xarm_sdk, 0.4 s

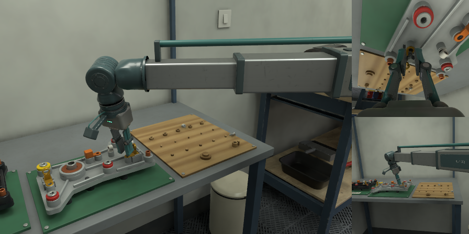R 664 -520 84, -19 -11 -97, 51 -86 0, 14. Base. Camera 916 139 464, -50 -78 -38, -84 55 -1
arm.set_servo_cartesian([664.0, -520.3, 83.7, -179.9, 12.9, 30.4])
arm.set_gripper_position(127)
base.move(0.0, 0.0, 0.0)

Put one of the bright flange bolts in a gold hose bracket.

arm.set_servo_cartesian([663.6, -521.3, 79.4, -180.2, 13.3, 30.3])
arm.set_gripper_position(0)
base.move(-0.1, 0.0, 0.0)
